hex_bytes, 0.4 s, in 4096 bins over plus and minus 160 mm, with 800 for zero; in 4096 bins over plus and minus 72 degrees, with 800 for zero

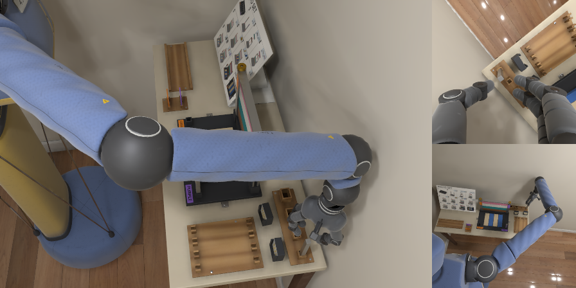R 261 1021 434, -6 100 3, -83 -6 55, 38, tips 0 -31 177, 15 29 178, -15 30 178. Base. Camera 2066, 0 81 58, 100 0 0

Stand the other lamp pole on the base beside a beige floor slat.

7F577B90E80C80682EC01800800800800800800800800800800800800
